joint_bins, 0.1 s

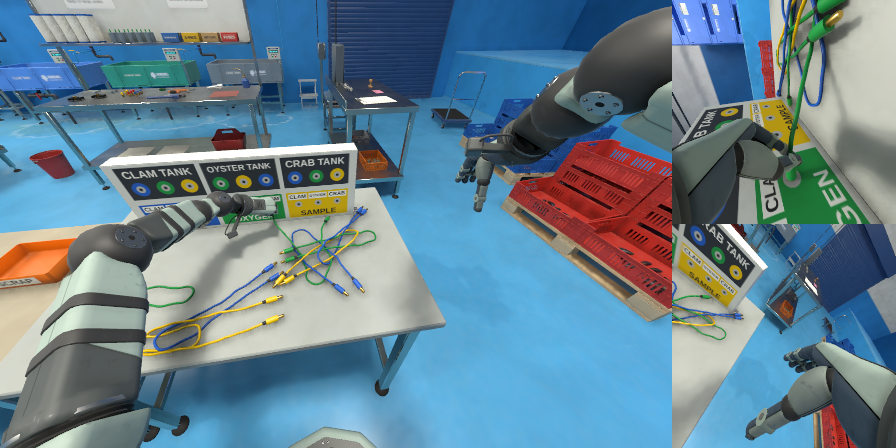R joints 152 30 57 87 71 -23 -35, 526 -206 1129, 0 0 -100, 100 0 0, 81, tips 13 -10 103, 18 89 104, 3 90 105, -11 90 102. L joints 108 34 25 53 -21 -27 -108, 721 304 878, 68 11 -73, -25 97 -9, 0, tips 19 -36 104, 15 -47 106, 5 -38 53, -9 -36 47. Torso joints 627. Base. Head 7 41. Camera 131 7 1368, 75 9 -66, 12 -99 0

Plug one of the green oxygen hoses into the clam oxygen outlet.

128 128 128 128 128 128 128 255 128 128 128 128 128 128 128 128 128 128 128 128 129 129 127 131 127 133 126 0 128 128 128 128 128 128 128 128 128 128 128 128 128 128 128 128 128 128
